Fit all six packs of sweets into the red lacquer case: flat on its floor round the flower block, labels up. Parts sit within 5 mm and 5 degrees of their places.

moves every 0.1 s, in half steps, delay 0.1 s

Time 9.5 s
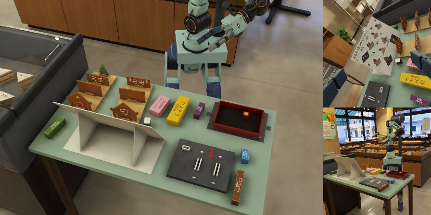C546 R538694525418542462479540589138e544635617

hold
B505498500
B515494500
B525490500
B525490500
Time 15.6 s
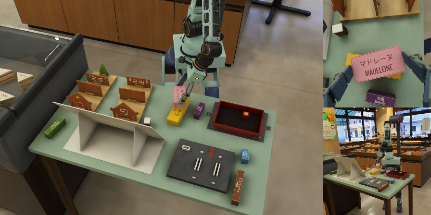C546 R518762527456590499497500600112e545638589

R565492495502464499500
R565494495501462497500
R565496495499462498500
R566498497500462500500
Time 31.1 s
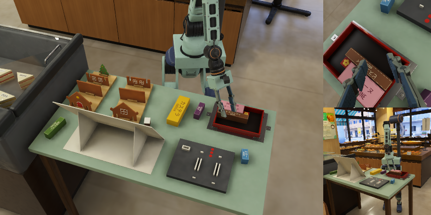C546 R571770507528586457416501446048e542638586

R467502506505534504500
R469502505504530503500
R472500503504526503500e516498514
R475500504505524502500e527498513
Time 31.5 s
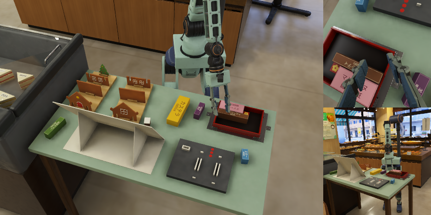C546 R563770509516587454405500468048e543637590

R476500506504526500500e532498515
R476500506503524501500e532500515
R475500504504524503500e536502513
R473500505505526502500e540504511
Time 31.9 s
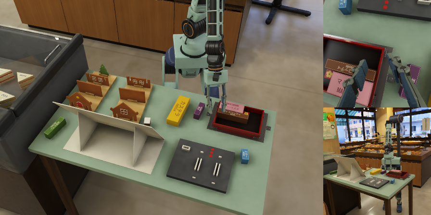C546 R558770510507589455401500485048e548637594

R470500507504528500500e545504513
R464500510503532501500e556508516
R459500512505536502500e567514517
R457498513505536502500e571518515
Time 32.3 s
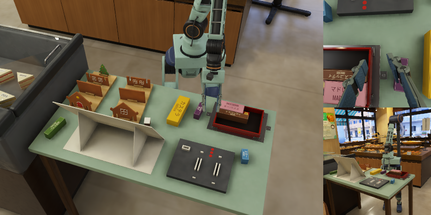C546 R551770512497590458400500508048e557638597

R457500513504536500500e565520509
R460506514504534500500
R463510515504530500500
R472518510504520500500
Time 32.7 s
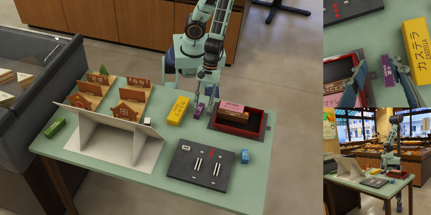C546 R542770515487592463406500534048e571641599

R481524507502512499500
R490516503500506500500
hold
R501500502
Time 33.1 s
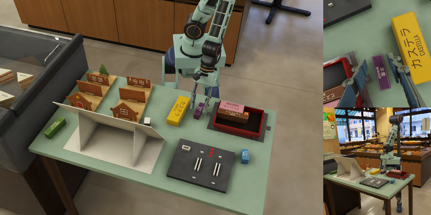C546 R539774517484593466409500542048e573643595

hold
R500502500
R499510503
R500520504502498499500
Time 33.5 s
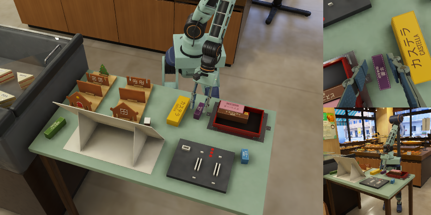C546 R539774517484592465409500542048e573643595

R501522506
R499518503
R501510502
hold
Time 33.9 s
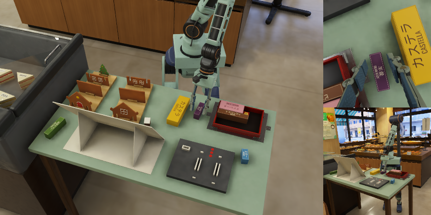C546 R539778518485593466409500541048e570643591

hold
R500500500500500500468
hold
hold
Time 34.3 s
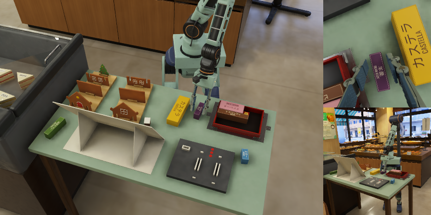C546 R539778518485593466409500541040e570643590

hold
hold
hold
hold
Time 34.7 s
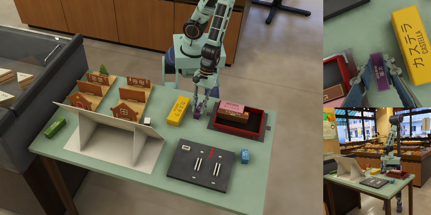C546 R539778518485593466409500541027e570643590

hold
R502486499500498500500
R506468495500496500500
R519450485500488500500
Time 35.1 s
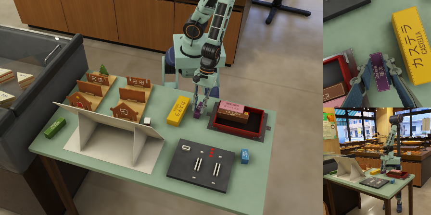C546 R539776518485593466408500540026e571643592

R534442475500476500500
R545450470500470500500e501496531
R550462467498466501500e497496515
R551474469498464501500e481492503
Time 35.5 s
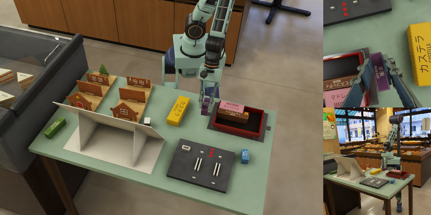C546 R547765512492593464402500522026e572642600

R551480473500462500500e468490494
R553484477500462500500e466490491
R555486480499464498500
R554488483499464498500
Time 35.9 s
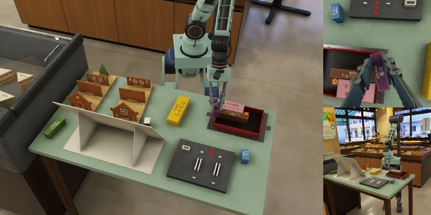C546 R559761506501593463400499494026e568640600

R553490486500462500500
R553494493500462500500
R554494495499464498500
R554496499499464498500
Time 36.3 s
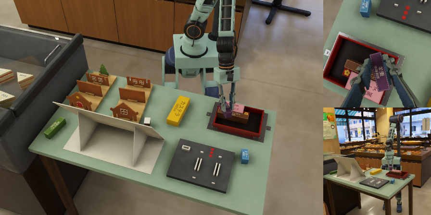C546 R570759503512593465406499466026e563639597

R554498504502462499500
R553500506500462500500
R554500508500464500500
R554502512500464500500
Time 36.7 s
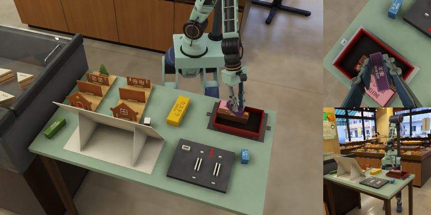C546 R582759504521593470419499441026e562639594

R554502517502462499500
R551504521501462497500
R553504524499464498500
R552506527500464500500
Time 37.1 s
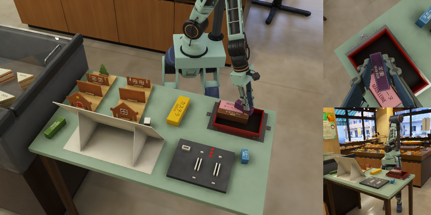C546 R594760507530593477439500421026e563640592

R552510529500464500500
R547512530500466500500
R545514530502470499500
R532516522502480499500
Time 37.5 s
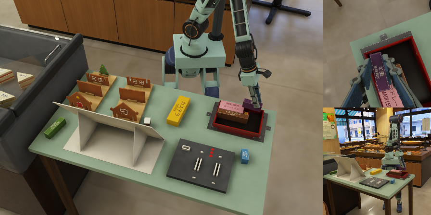C546 R605762514534593486463500407026e565641590

R515518512500488500500
R505512506
hold
hold
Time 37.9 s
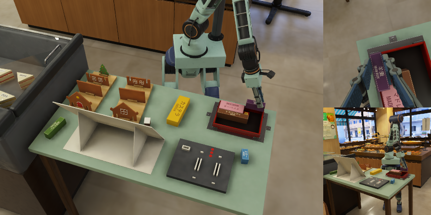C546 R609765516535593489470500405026e568643588

hold
R497510499
R496518497
R495520498
R496516500
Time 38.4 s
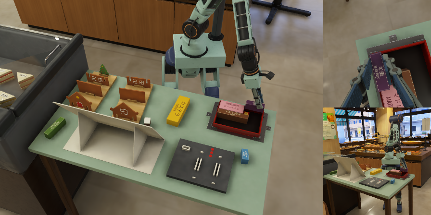C546 R608767516535593489470500405026e568643587

R498514501
R498514501
R498516501
R498520501
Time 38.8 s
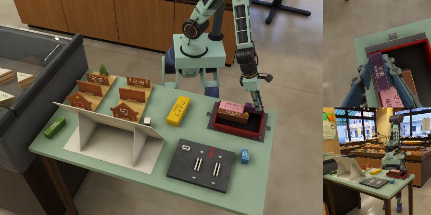C546 R608771516535593489470500405026e570644585

R501522502e515510490
R501520502e513510491
R500512500e508506494
R498508501
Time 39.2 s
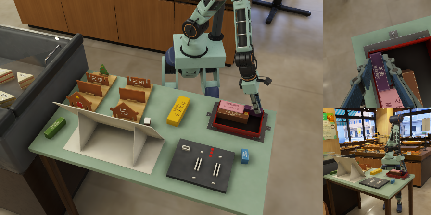C546 R608775516535593489470500405026e572646583

hold
hold
R500504500500500500510
R500504500500500500508
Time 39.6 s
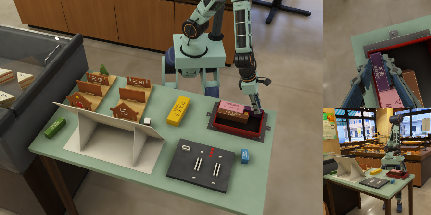C546 R608776516536593489470500405026e572646583

hold
hold
hold
hold
R499484498
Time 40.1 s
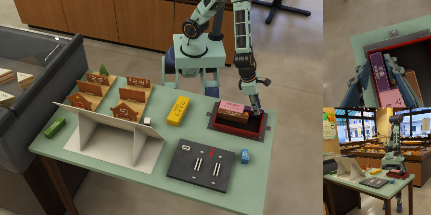C546 R608776516536593489470500405035e572646582

R492470497500504500513
R460470501500512500500
R426476505499520498500
R395478507500522496500
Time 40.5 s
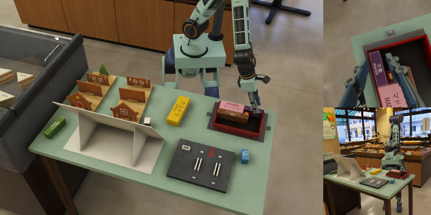C546 R604772516535593487466500406048e569644586

R381480510501522497500
R377482510500520500500
R379482511500520500500
R377482510500518500500
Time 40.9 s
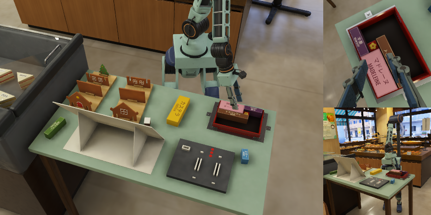C546 R579767519535592480451500413048e554638592

R377482510500518500500
R374484509500518500500
R373484508498518501500
R375484507500518500500
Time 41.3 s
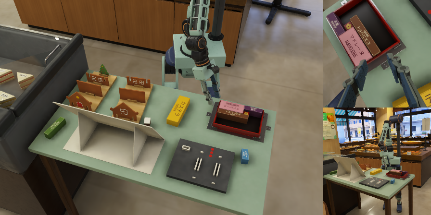C546 R553763521534591475439500421048e541635598

R373484508500520500500
R375486507501520502500
R374484505499518503500e507504474
R377484503498518501500e513508452
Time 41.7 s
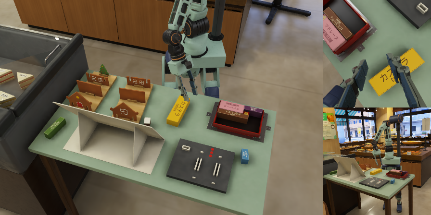C546 R525759524530590469428501431048e536635600

R375486502500518500500e511512435
R372486501500520500500e500518423
R377486501498520501500e491522421
R377486501498520501500
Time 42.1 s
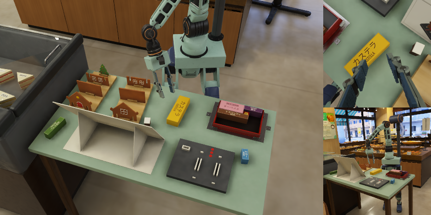C546 R498755525527589464419501442048e538638587

R377488499498520501500
R379488498498520501500
R376488497497522499500
R377488494497524499500
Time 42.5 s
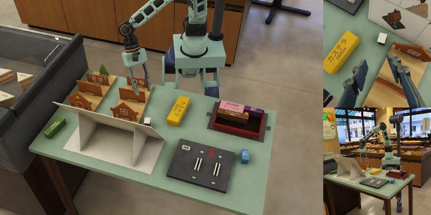C546 R471752525521589459411500455048e530645570

R375488491497524499500e437544452
R377490490496524502500e433546458
R376492488496526502500e432546470
R377492485496526500500e430546478
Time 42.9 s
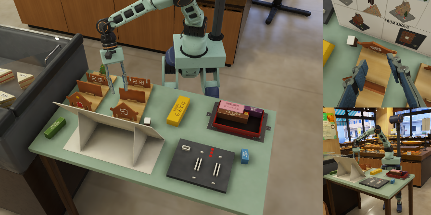C546 R444749523514588455404501471048e515654560

R375492482496528500500e428548483
R380494477495528503500e434548490
R381496474495530503500e435552493
R380500468495532503500
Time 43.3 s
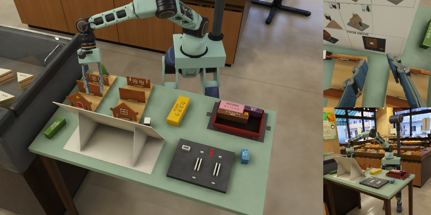C546 R416748520505587451400501491048e498666556

R383506462495534503500
R388512455493538504500
R393522446493540504500
R404538433493542504500
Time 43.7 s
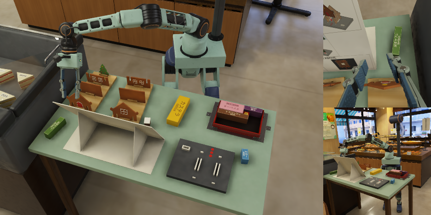C546 R390749513493586449401501516048e483680556

R419556427493542504500
R446572436494534505500
R471582450494526505500
R490572467496514505500
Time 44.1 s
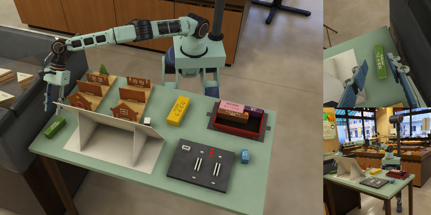C546 R373762499478584451410501543048e474697554

R496550484497506504500
R498524496
hold
hold
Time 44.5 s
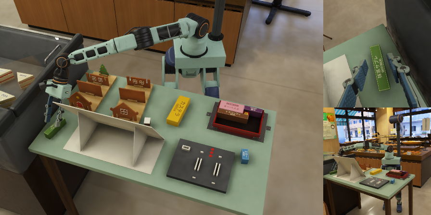C546 R371773495473583451413500549048e475703551

hold
R503510501
R503518505
R503520505
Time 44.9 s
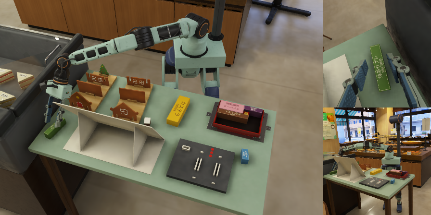C546 R371774495473583451413500549048e475703550

R501518502
R500512500
hold
hold
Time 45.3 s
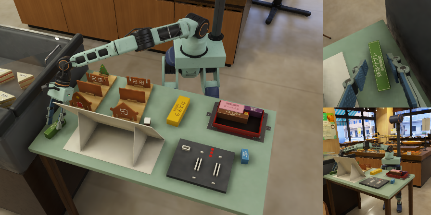C546 R372778496473583451413500549048e475704550

R500500500501500502468
hold
hold
hold
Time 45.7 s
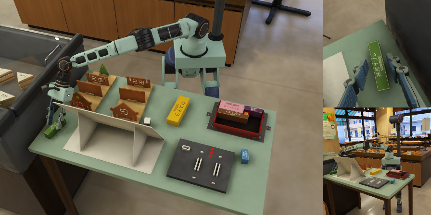C546 R372778496472583451413499549040e476704550

hold
hold
hold
hold
